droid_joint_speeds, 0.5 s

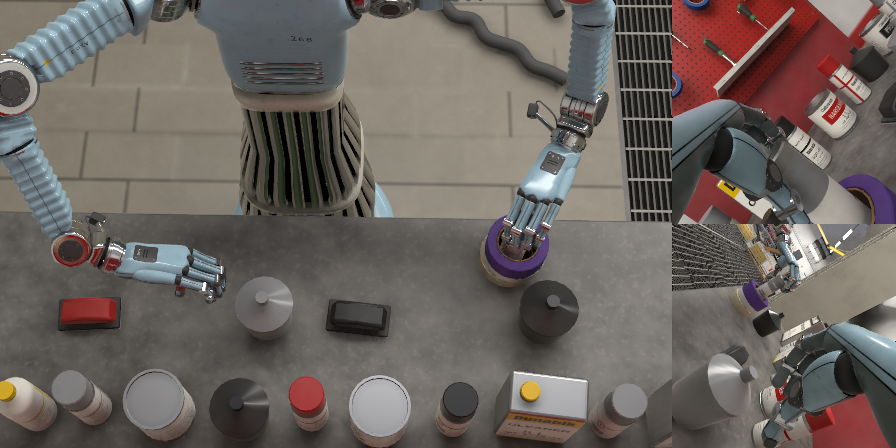R joints 86 69 -125 92 -158 -43 -155, 469 -150 203, 34 19 -92, -10 98 17, 46, tips 16 58 127, 25 120 127, 7 121 128, -11 121 122, -28 123 106. L joints -1 107 -67 101 62 51 5, 329 454 189, 38 -1 -93, -80 51 -33, 73, tips 16 -44 128, 25 -134 128, 7 -134 128, -11 -134 123, -28 -137 106. Torso joints 622. Camera 1024 172 1937, -37 -4 -93, -3 100 -3

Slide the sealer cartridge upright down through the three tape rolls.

[0.00, 0.00, 0.00, 0.00, 0.00, 0.00, 0.00, 0.57, 0.000, 0.000, 0.000, 0.000, 0.000, 0.000, 0.000, 0.000, 0.000, 0.000, 0.000, 0.000, 0.000, 0.000, 0.000, -0.02, 0.46, -0.01, 0.21, 0.05, 0.16, 0.20, 0.16, 0.000, 0.000, 0.000, 0.000, 0.000, 0.000, 0.000, 0.000, 0.000, 0.000, -0.002, -0.001, 0.000, 0.000, 0.000, 0.000]
